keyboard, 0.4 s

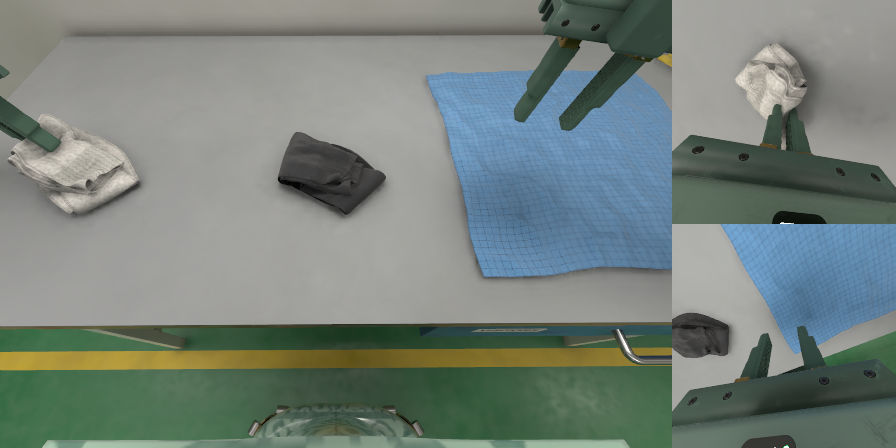R 218 186 240, -2 100 0, 97 2 -26, 36. L -397 266 281, 27 96 -4, -95 28 17, 7. Base. Head 0 60. Camera 474, 0 87 50, 100 0 0

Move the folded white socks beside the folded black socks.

L> d5 r14 s1 x2
